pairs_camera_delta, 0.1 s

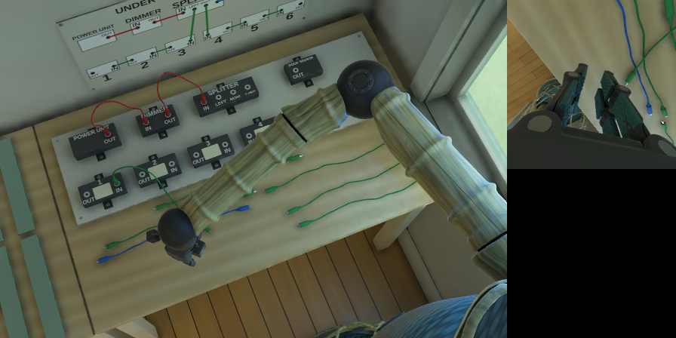R -160 206 1499, 0 35 94, 42 -85 32, 24. Camera 1571, 0 -35 -94

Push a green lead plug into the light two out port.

position x=+5 y=-36 z=+25 rotation rx=+0.0 ry=+0.6 rz=+1.6 grip=+1
